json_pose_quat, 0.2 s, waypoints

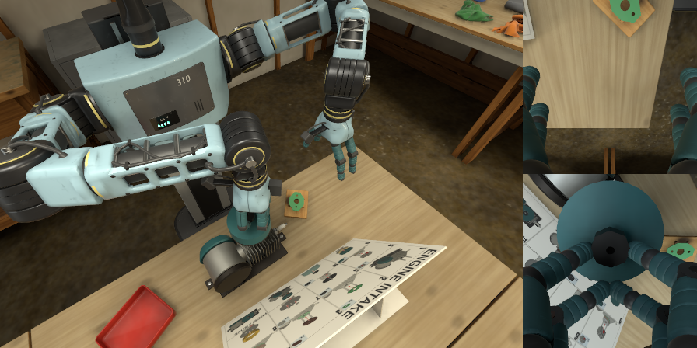R 459 20 232, 0 0 -100, -77 64 0, 25, tips 18 -20 131, 19 21 131, -19 6 126, -19 -6 126. L 411 265 215, -1 0 -100, -100 1 1, 112, tips 19 66 131, 19 -66 131, -19 -66 131, -19 66 131. Base. Camera 705 -88 723, -54 28 -79, 54 84 -7
{"right": {"position": [0.459, 0.020, 0.232], "rotation": [0.001, -0.424, 0.906, -0.002], "gripper": 0.025, "thumb": [0.018, -0.020, 0.131], "index": [0.019, 0.021, 0.131], "middle": [-0.019, 0.006, 0.126], "ring": [-0.019, -0.006, 0.126]}, "left": {"position": [0.411, 0.265, 0.215], "rotation": [0.001, 0.705, -0.709, -0.003], "gripper": 0.112, "thumb": [0.019, 0.066, 0.131], "index": [0.019, -0.066, 0.131], "middle": [-0.019, -0.066, 0.131], "ring": [-0.019, 0.066, 0.131]}, "base": [0.000, 0.000, 0.000]}

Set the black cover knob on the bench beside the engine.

{"right": {"position": [0.445, 0.024, 0.233], "rotation": [0.001, -0.689, 0.724, -0.001], "gripper": 0.010, "thumb": [0.019, -0.004, 0.125], "index": [0.019, -0.003, 0.121], "middle": [-0.019, -0.002, 0.122], "ring": [-0.019, 0.002, 0.122]}, "left": {"position": [0.410, 0.265, 0.215]}}
